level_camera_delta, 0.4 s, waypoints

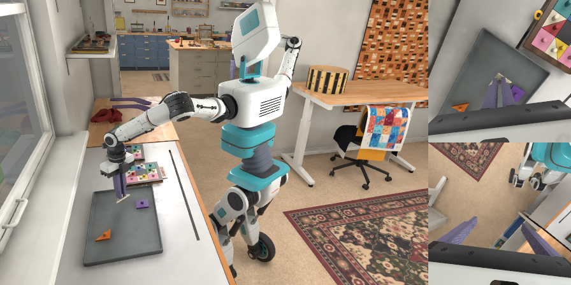R 181 406 1807, 0 100 0, -70 0 -72, 128. L -348 727 966, 0 100 0, 55 0 84, 11. Base. Camera 786, 2 44 90, 100 -5 0

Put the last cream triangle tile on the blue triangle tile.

R500500500 L466490655500554499489 B500500500
